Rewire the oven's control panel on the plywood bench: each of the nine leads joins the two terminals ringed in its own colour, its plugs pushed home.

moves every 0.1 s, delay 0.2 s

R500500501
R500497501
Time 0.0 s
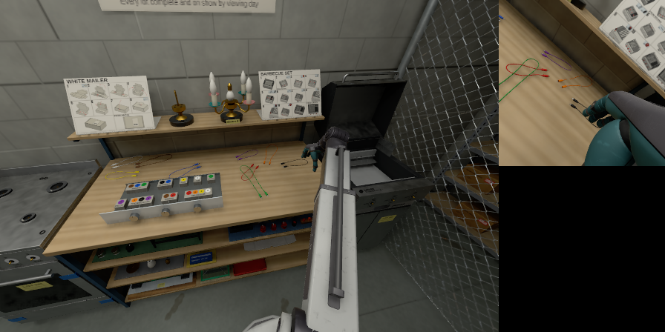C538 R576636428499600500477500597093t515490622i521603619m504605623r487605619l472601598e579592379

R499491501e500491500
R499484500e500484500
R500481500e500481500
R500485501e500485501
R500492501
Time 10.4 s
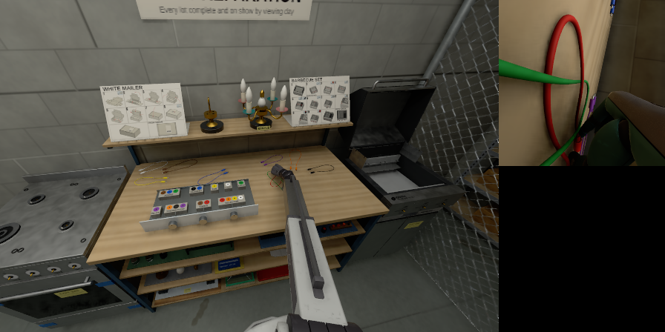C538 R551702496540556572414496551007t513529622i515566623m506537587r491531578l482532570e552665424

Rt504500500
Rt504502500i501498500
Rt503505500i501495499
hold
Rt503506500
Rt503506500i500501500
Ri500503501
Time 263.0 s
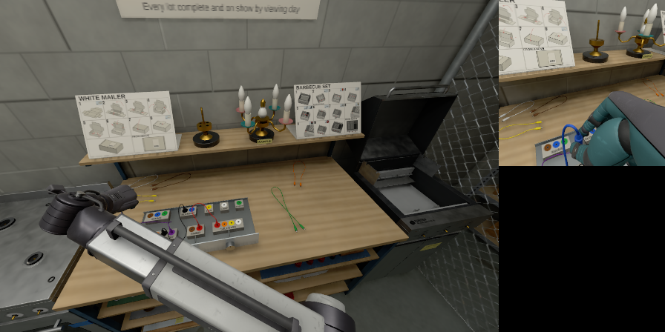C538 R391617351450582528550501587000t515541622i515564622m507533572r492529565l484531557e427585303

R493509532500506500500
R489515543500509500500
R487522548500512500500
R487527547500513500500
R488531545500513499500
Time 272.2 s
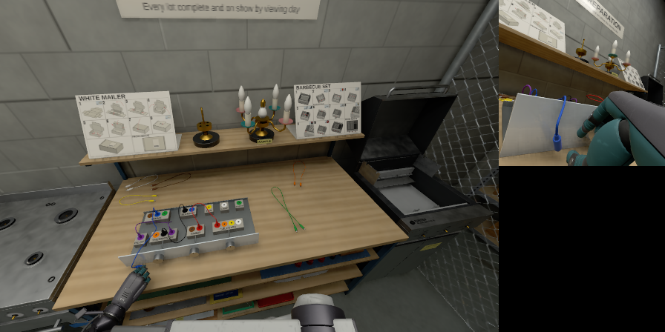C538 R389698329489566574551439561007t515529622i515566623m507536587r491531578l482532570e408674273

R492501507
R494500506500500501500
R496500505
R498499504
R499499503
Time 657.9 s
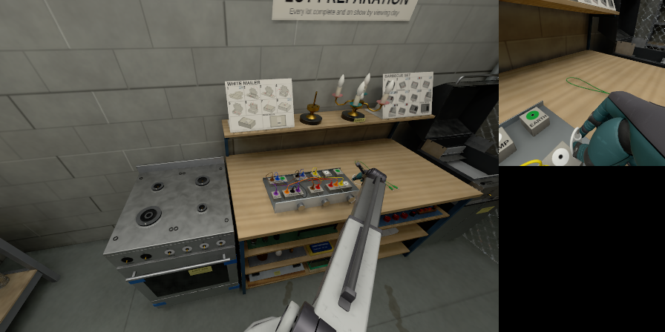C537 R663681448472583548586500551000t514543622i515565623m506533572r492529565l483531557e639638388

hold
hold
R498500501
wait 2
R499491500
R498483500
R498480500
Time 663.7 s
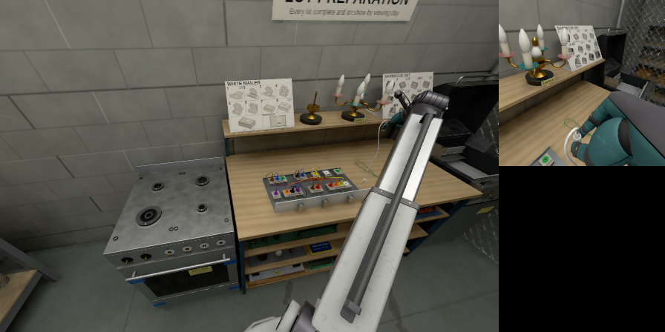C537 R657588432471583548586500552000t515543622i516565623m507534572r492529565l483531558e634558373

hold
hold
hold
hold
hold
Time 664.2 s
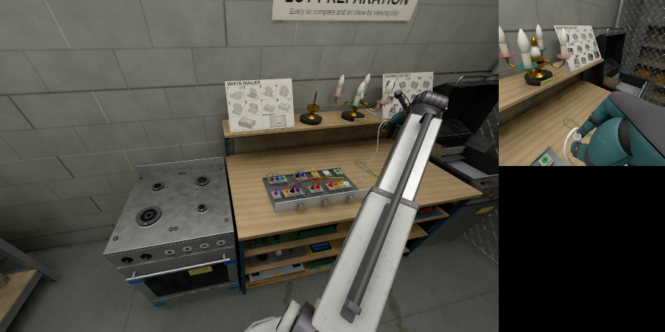C537 R657588432472583548586500551000t515543622i516565623m507534572r492529565l483531558e634558373

hold
hold
hold
hold
R501499493
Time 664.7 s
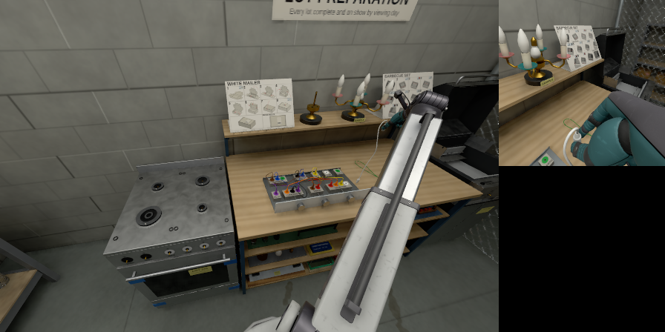C537 R657588432472583548586500551000t515543622i516565623m507534572r492529565l483531558e633558373

R503500484500501499500
R504500476501502499500t499511496m500499500
R503500473501502499500
R499503471500502500500
R494507470
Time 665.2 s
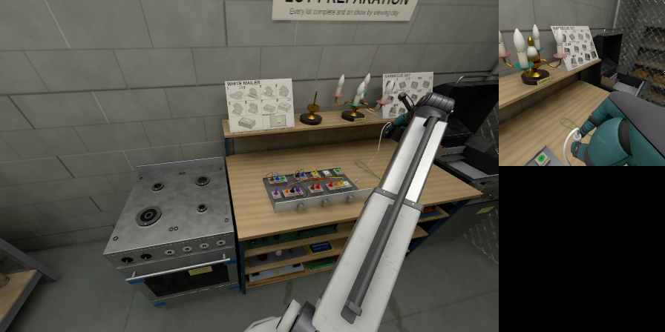C537 R658588425473583549587499550000t514543622i516565623m507534572r492529565l483531558e634558367

R488512468500501500500
R484515466
R482516463
R481517463t501513495i501492499
R477519466t501514494i501490498m501499499r500500498l501500500
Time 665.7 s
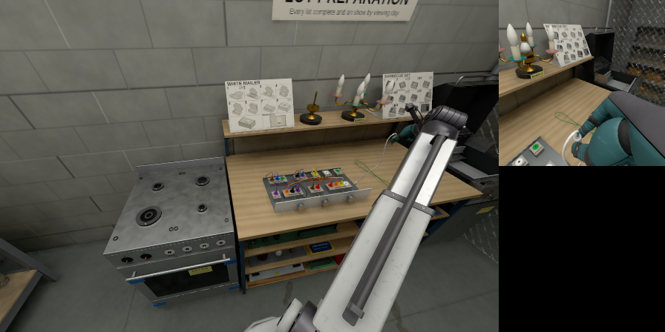C537 R654593408475582551588498547000t514543623i516565623m506534572r492529565l483531558e628564351

R474521472499499500500t502516493i502488498m501499498
R475519479499498501500t502517492i502487497
R478516485499498501500t502518491i502485496m500499498
R480514488499498501500t502519491i502484496
R481513490t501513494i501489498l501500500
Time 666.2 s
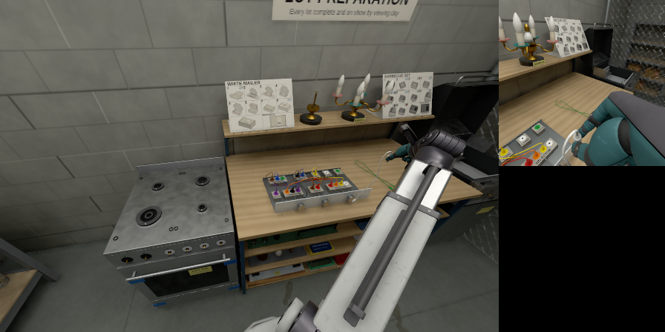C537 R641603390474582550587498549000t514544622i516565623m507534572r492529564l483531557e614575333

R485510492499499500500t501509497i501493499
R489507495499499500500m500499499l501500501
R494504498m500499500
R498502500499499501500t501510496r499500500
hold
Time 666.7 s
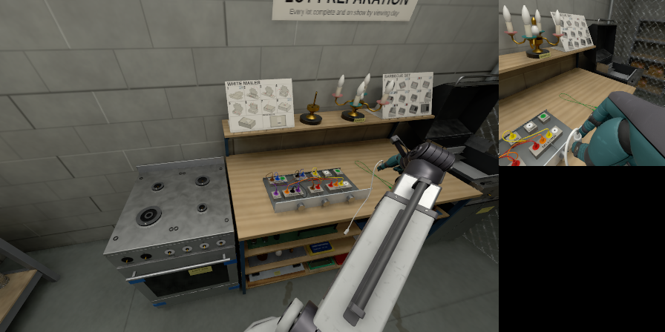C537 R633609385472583549586499550000t513543622i515565623m506534572r492529564l483531557e608580328

hold
hold
hold
B502498500
B511492500
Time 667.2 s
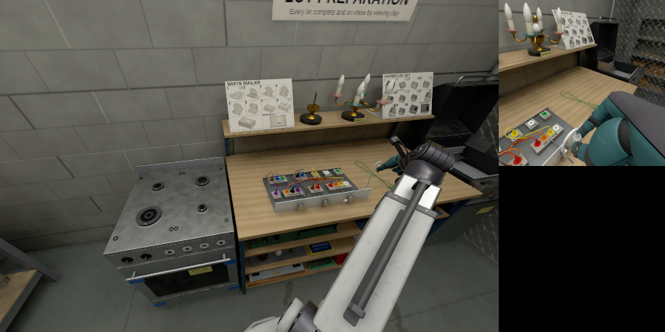C537 R633609385471583548586500551000t514543622i515565623m506534572r492529565l483531558e609579329

R500500503 B521484500
R501502506 B526480500
R502502504500500500500 B522483500
B512492500
hold
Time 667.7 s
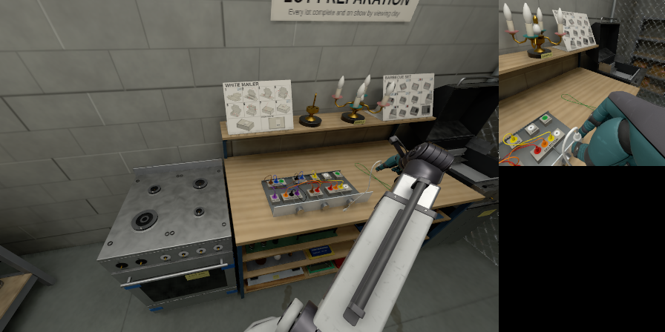C538 R632611389471583548586500551000t514543622i515565623m506534572r492529565l483531558e608581332

Rt502511496i501494499m501499501l501500502
hold
hold
hold
hold
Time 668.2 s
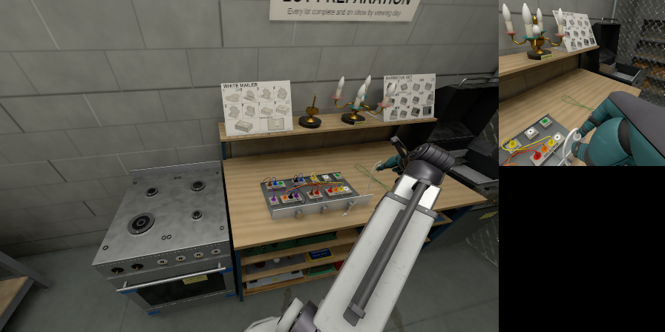C537 R630607391471583548586500552000t514543622i516565623m507533572r492529565l483531558e607577334

hold
hold
R499503507
R498506513
R496511522
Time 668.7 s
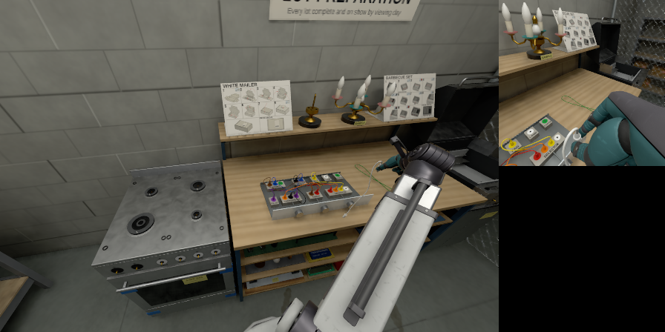C537 R630607390471583548586500552000t514543622i516565623m507533572r492529565l483531558e606577334

R494514531
R493513537
R493510537t501513494i501492498m500499500r500500498l501500500
R494506528t501514493i501490498m500499499
R496503518t502516493i502488498m500499498l501500499
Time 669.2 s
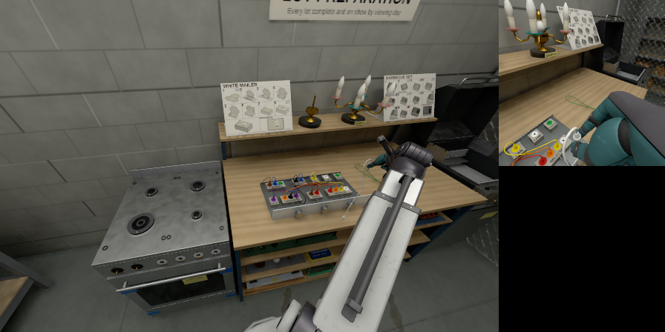C537 R628613403471583548586500552000t514543622i516565623m507533572r492529565l483531558e605581345

R497501513t501512495i501489498r500500498
R498501512t501508497i501491499
R497501511i501493499m500499500l501500501
R497501511t501510496i501493499
R497501511r499500500l501500502
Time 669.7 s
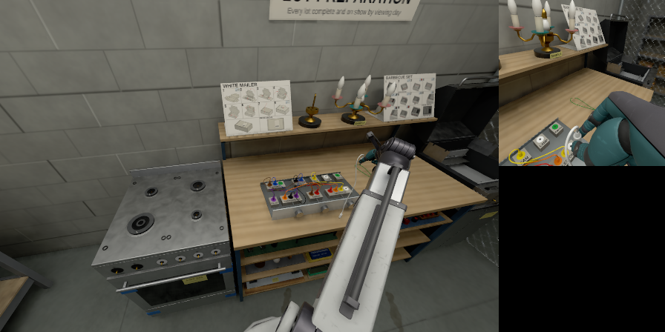C537 R626615414471583548586500552000t514544622i516565623m507533572r492529564l483530557e604583355

R498501511
R498501511
R497502512
R496502512
R497502512
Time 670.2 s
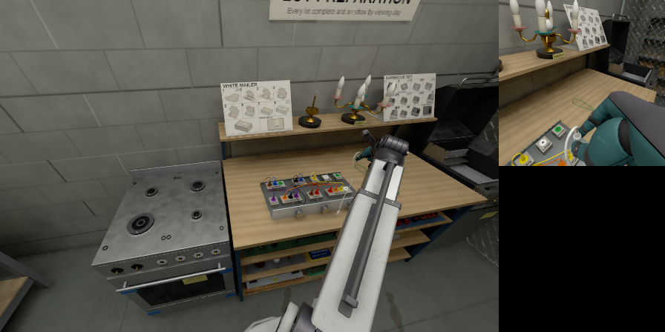C537 R625615419471583548586500552000t515544622i516565623m506533572r492529565l483530558e604583360

R497502514
R496503519
R494507531
R493512543
R492519549
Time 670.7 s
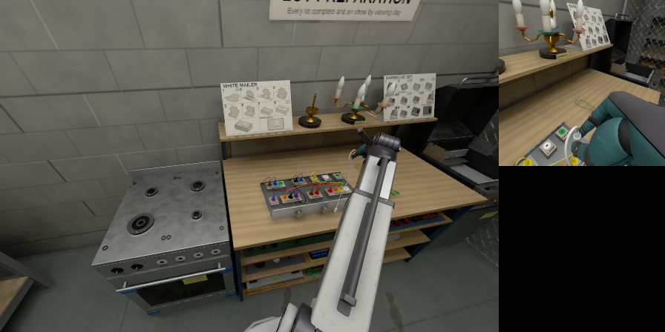C537 R623617428471583548586500552000t515544622i516565623m506533572r492529565l483530558e602584369

R493525550t501512495i501491498
R495531548t501513494i501490498r500500498l501501500
R498535546t501515493i501487497m501499499
R501539542t502516493i502486497m501499498
R504543537t502517492i503484496l501500500
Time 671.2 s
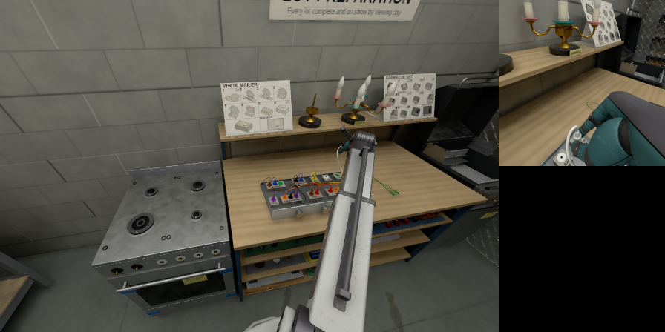C538 R622632447471583548586501551000t515544622i516566623m506533572r492529565l483530558e602596385

R508547528t502518492i503483496m500499498
R513550520
R519552512
R521552506500499500500
R518548501
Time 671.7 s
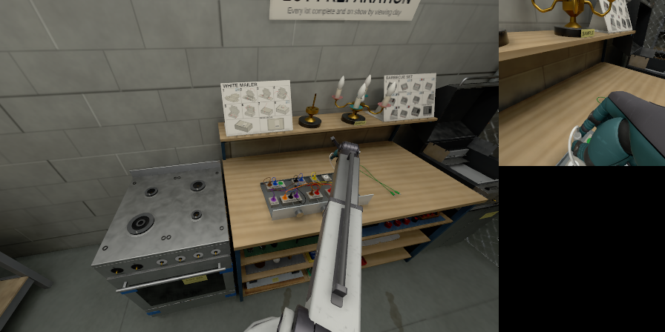C538 R626658465471583548586501551000t515545622i516566623m507533572r492529564l483531557e608621403

R512541499
R506532499500501499500
R501523500
R499511500t502513495i501488498r500500498l501500500
R499503500t501508497i500493499
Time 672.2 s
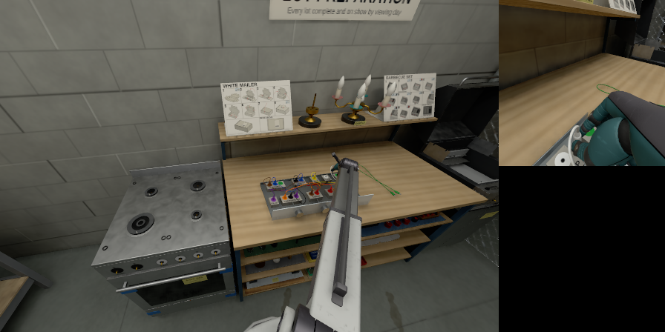C538 R633680466471583548586500551000t515545622i516566623m507533572r492529564l483531557e613639404

Rm500499500r500500499l501500501
Rt501510496l501500502
Rr499501500
hold
hold
